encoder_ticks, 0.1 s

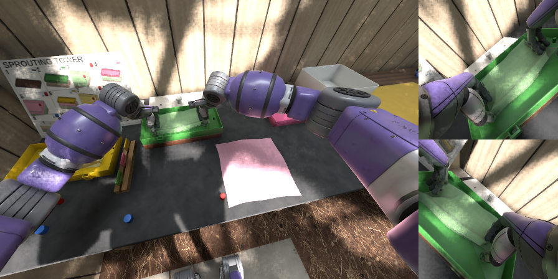R joints 100 32 -83 86 51 -64 51, 612 -84 54, -8 -1 -100, 98 17 -8, 27, tips 15 26 124, 21 68 125, 4 69 125, -13 65 122. L joints 78 29 -49 90 36 -78 34, 607 120 56, -8 1 -100, -99 14 8, 26, tips 15 -26 125, 21 -66 125, 4 -67 125, -13 -67 122. Torso joints 406. Base. Camera 169 -16 480, 61 -13 -78, -21 -98 0
3185,2408,1104,3031,2623,1321,2626,27,15,26,124,21,68,125,4,69,125,-13,65,122,2935,2375,1491,3068,2457,1156,2439,26,15,-26,125,21,-66,125,4,-67,125,-13,-67,122,406,0,0,2048

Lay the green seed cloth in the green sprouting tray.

3185,2408,1105,3030,2624,1321,2626,25,15,27,124,21,67,125,5,68,125,-13,68,122,2935,2375,1491,3068,2457,1156,2439,25,15,-26,124,21,-66,125,4,-68,125,-13,-67,122,406,0,0,2048
